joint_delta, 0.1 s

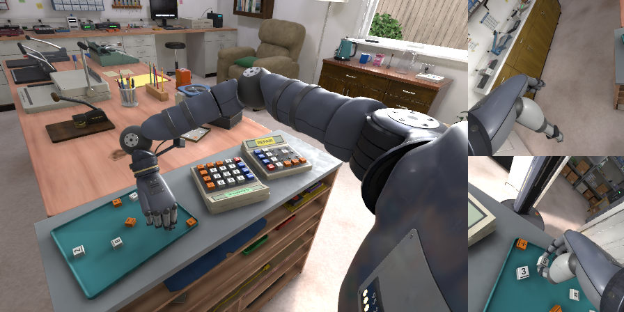R joints 90 49 -114 78 130 -82 -118, 477 -282 33, 0 0 -100, -73 69 0, 7, tips 15 31 124, 16 61 125, 7 43 72, -10 40 64, -21 39 57. L joints 88 51 -61 120 68 -99 61, 504 197 293, 0 0 -100, -100 0 0, 96, tips 15 12 123, 21 -106 124, 4 -106 125, -13 -107 122, -28 -104 102. Torso joints 616. Base. Camera 255 123 534, 13 -83 -55, -98 -19 6

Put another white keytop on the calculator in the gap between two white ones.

R524545510540510520576493t501514496i502488497m500500497r500500498l501500498 L500500500500500500500500 B500500500
